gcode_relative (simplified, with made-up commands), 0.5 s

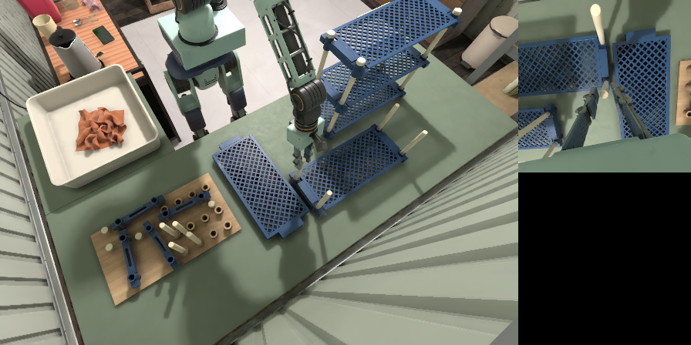R 640 59 969, 17 2 -99, 16 -99 0, 30. Base. Camera 888 -284 1738, -34 23 -91, 53 84 1

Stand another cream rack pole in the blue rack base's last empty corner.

G91 G1 X-0.1 Y-0.1 Z42.9
